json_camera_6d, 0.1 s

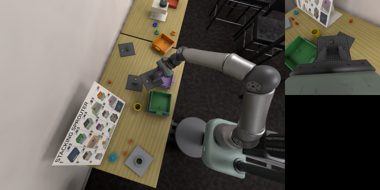R 70 -114 835, -68 50 54, -45 -86 24, 39. Base. Camera 906, 4 -29 -96
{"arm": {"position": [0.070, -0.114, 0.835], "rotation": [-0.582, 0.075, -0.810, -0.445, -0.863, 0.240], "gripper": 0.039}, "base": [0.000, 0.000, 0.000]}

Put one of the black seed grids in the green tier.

{"arm": {"position": [0.079, -0.092, 0.824], "rotation": [-0.523, 0.168, -0.836, -0.587, -0.782, 0.210], "gripper": 0.029}, "base": [0.000, 0.000, 0.000]}
